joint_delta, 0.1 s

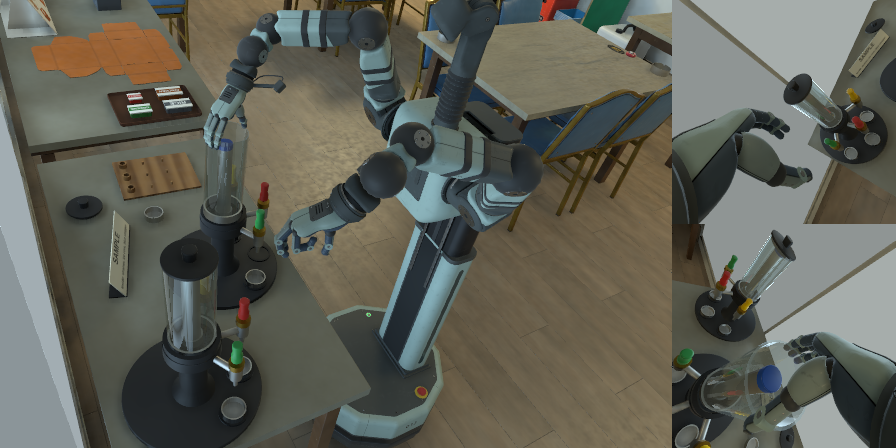R joints 155 -13 -36 95 -61 -23 -6, 529 -201 1197, -2 -1 -100, 86 51 -2, 81, tips 13 -19 99, 18 88 104, 4 88 106, -10 86 104. L joints 153 30 36 69 51 -46 -63, 571 275 1287, -1 0 -100, -93 37 1, 55, tips 13 -5 104, 20 -73 105, 6 -73 106, -8 -34 55. Torso joints 772. Base. Camera 929 827 1939, -45 -60 -66, -87 47 16

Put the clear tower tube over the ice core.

R498500501489500486508499t497517504i498484503m501487501r502493501 L500501500501500500500501t500500500i500500500m500500500r500500500 B500500500
